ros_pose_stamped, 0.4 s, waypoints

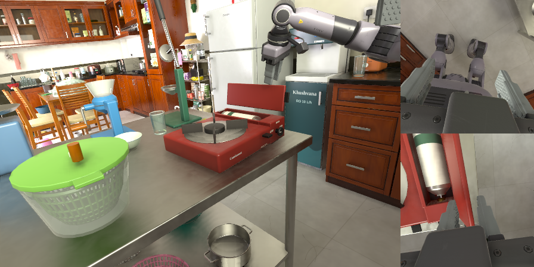R 350 -670 211, 11 -35 -93, -64 -74 21, 30. L 341 -16 350, 0 0 -100, 0 -100 0, 94. Camera 483 171 338, 16 -92 -35, -99 -12 -11
right_pose: {position: {x: 0.3503, y: -0.6699, z: 0.2106}, orientation: {x: 0.927, y: -0.325, z: 0.110, w: 0.150}}
right_gripper: {position: 0.0302}
left_pose: {position: {x: 0.3413, y: -0.0165, z: 0.3501}, orientation: {x: 1.000, y: 0.001, z: 0.000, w: 0.001}}
left_gripper: {position: 0.0940}

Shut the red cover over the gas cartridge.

right_pose: {position: {x: 0.3615, y: -0.6743, z: 0.1871}, orientation: {x: 0.925, y: -0.317, z: 0.094, w: 0.186}}
left_pose: {position: {x: 0.3412, y: -0.0165, z: 0.3501}, orientation: {x: 1.000, y: 0.001, z: 0.000, w: 0.001}}
